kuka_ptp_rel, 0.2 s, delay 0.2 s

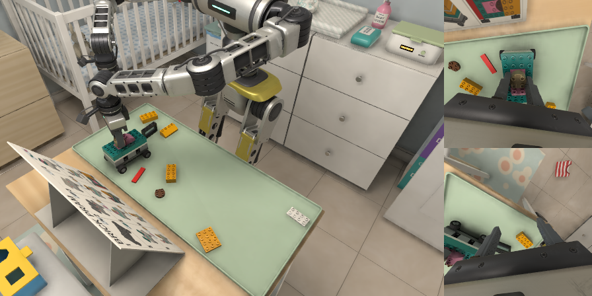R joints 74 57 -92 110 -104 79 -86, 400 -245 113, 0 0 -100, -64 -77 0, 76. L joints 80 -5 -100 52 -93 77 45, 506 -50 103, 0 0 -100, -23 -97 0, 30. Torso joints 458. Base. Camera 789 657 787, -52 -48 -71, -71 71 4

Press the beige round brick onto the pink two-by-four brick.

R: PTP_REL {A1 0.01, A2 -0.05, A3 0.01, A4 -0.09, A5 0.04, A6 0.02, A7 -0.05}
L: PTP_REL {A1 -0.67, A2 -0.26, A3 -0.27, A4 -0.64, A5 -0.26, A6 -0.55, A7 -0.25}
L: GRIP(20.5)
